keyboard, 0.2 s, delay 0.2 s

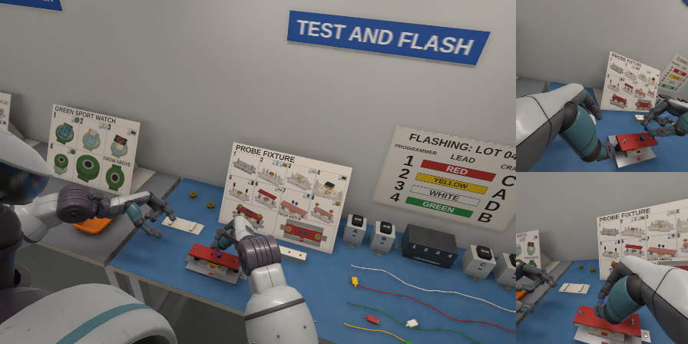R -87 737 646, -64 73 24, 34 -1 94, 1, tips 22 41 153, 24 71 155, 9 55 83. L -260 727 699, 75 61 -26, -33 0 -94, 35, tips 22 -20 153, 21 -96 155, 9 -54 93. Camera 858, 3 59 81, 100 -4 0

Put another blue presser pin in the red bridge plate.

R> a1 f4 x1 L> x1
